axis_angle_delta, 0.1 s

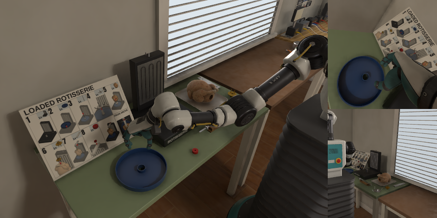R 622 -433 953, -2 0 -100, 70 -72 -1, 58, tips 15 11 125, 23 83 125, 7 84 126, -10 40 66, -22 39 60. Base. Camera 939 139 1609, -49 -64 -60, -80 60 1

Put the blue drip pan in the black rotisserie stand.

position: -0.4 0.1 -4.2; rotation: 0.07 -1.00 -0.01 0.4; gripper: 6.0; thumb: 0.0 -0.2 0.0; index: 0.0 0.1 0.0; middle: 0.0 0.1 0.0; ring: 0.0 0.0 -0.1; little: 0.0 0.0 -0.1
base: 0.0 0.0 0.0
